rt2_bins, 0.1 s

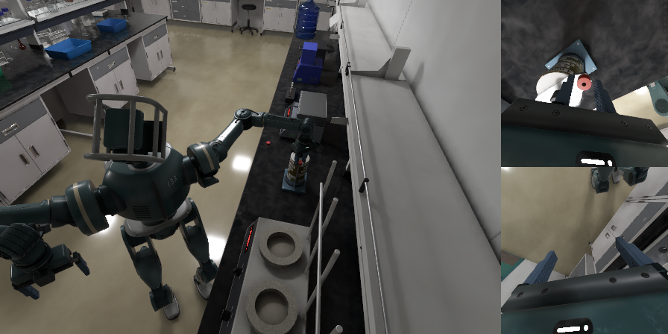R 273 -314 343, 0 0 -100, 0 100 0, 110. L 127 687 214, 1 0 -100, -3 -100 0, 37. Base. Camera 784 -65 1070, -60 41 -69, 54 84 4

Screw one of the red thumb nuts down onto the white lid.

0 128 128 128 128 128 128 0 128 128 128 128 128 150 170 128 128 128
